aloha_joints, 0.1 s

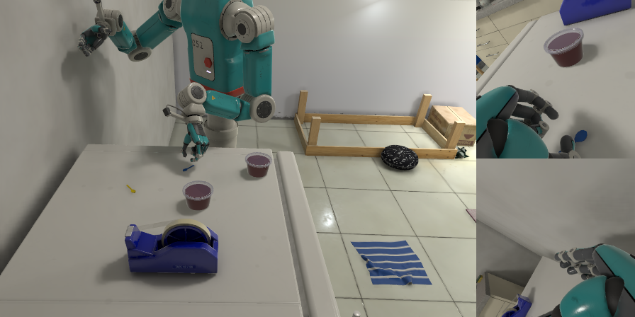R joints 21 46 -6 133 -118 48 -68, 354 -90 1129, 25 97 7, 91 -20 -37, 63, tips 10 -8 81, 14 69 82, 3 70 83, -8 70 80, -19 69 68. L joints -3 10 -17 123 -35 -98 107, 299 188 880, 47 -3 -88, -4 -100 2, 10, tips 11 -17 72, 11 -45 73, 4 -29 49, -7 -27 44, -14 -26 39. Torso joints 409. Camera 790 805 1371, -63 -57 -53, -69 72 4
[-0.045, 0.180, -0.294, 2.139, -0.604, -1.708, 1.863, 0.16, 0.011, -0.017, 0.072, 0.011, -0.045, 0.073, 0.004, -0.029, 0.049, -0.007, -0.027, 0.044, -0.014, -0.026, 0.039, 0.368, 0.795, -0.106, 2.314, -2.063, 0.833, -1.185, 1.00, 0.010, -0.008, 0.081, 0.014, 0.069, 0.082, 0.003, 0.070, 0.083, -0.008, 0.070, 0.080, -0.019, 0.069, 0.068, 0.409]

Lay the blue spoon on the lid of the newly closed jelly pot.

[-0.038, 0.212, -0.342, 2.022, -0.593, -1.658, 1.996, 0.17, 0.011, -0.016, 0.073, 0.011, -0.045, 0.073, 0.004, -0.029, 0.049, -0.007, -0.027, 0.044, -0.014, -0.026, 0.039, 0.367, 0.795, -0.107, 2.313, -2.063, 0.832, -1.186, 1.00, 0.010, -0.008, 0.081, 0.014, 0.069, 0.082, 0.003, 0.070, 0.083, -0.008, 0.070, 0.080, -0.019, 0.069, 0.068, 0.409]
